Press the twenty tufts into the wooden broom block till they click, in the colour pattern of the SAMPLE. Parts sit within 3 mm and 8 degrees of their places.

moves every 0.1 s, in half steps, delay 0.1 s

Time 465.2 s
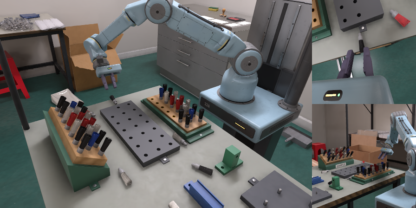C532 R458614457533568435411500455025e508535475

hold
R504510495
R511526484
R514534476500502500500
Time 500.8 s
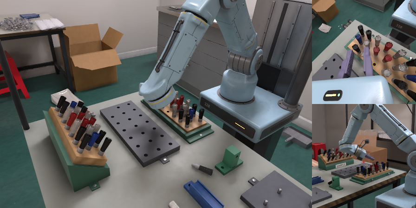C532 R515600432515546588599497484025e548511417

R446498499477476490500
R443500498477476490500
R443498498476474488500
R443500498476474488500
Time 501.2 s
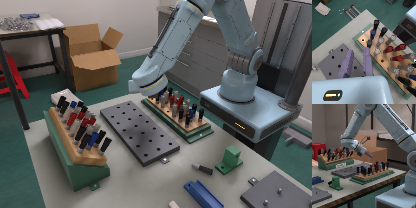C532 R505598432506558581599489501025e546508424

R443500501474474490500
R442500500474474490500
R443500498476474488500
R443502498476474488500
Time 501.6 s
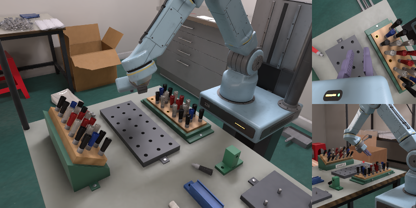C532 R491598432496573568595482525025e543506431

R444500500475476491500
R442500500475476491500
R442500497476474488500
R443502498475474487500
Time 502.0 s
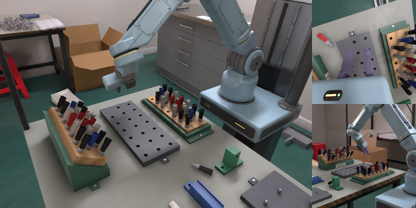C532 R478598432491585552587481546025e539506439

R444502500476476488500
R442500500474476490500
R443504498474476490500
R443508498476474488500
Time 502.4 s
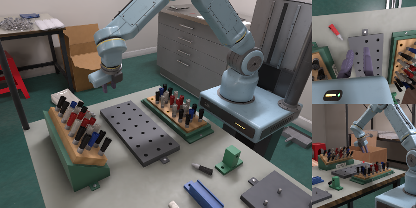C532 R466598431491594534574483565025e532508448

R443520498476474488500
R443536498476476488500
R446546499477478490500
R452548499478480491500
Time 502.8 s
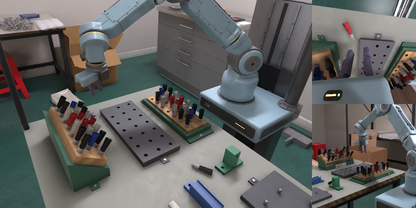C532 R455601431494598517561490579025e522517456

R462544499482482493500
R474536500489488496500
R486526498493494498500
R494512499
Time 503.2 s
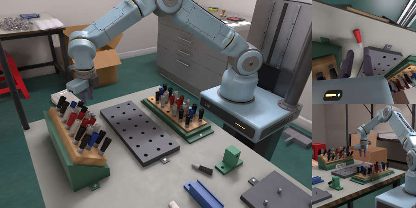C532 R445612431500600502548499588025e513528461

hold
hold
hold
R500520500500498500500
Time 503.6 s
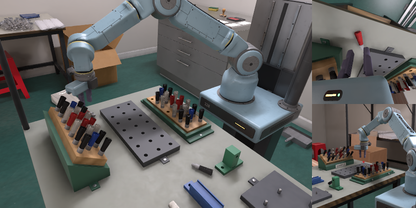C532 R444614431500600500547500588025e512529462

R500540500500496500500
R500546500
R500538500
R500534500
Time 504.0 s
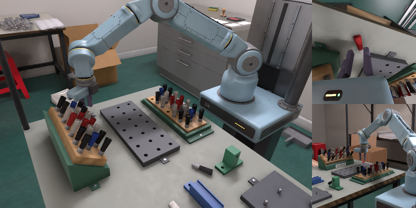C532 R444620431500600500546500589025e510533462

R500530500
R500518500
hold
R500502500
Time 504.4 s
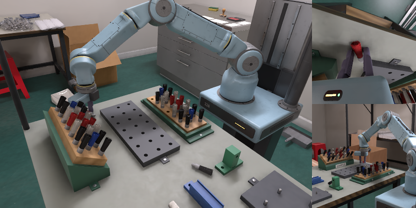C532 R444626431500600500546500589025e509536462

R500502500500500500475
hold
hold
hold
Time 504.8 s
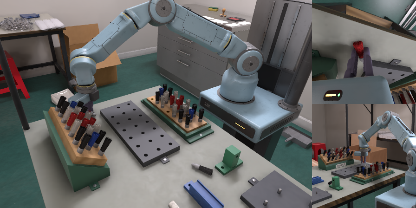C532 R444626431500600500546500589014e509536462

hold
hold
hold
hold
R502484499
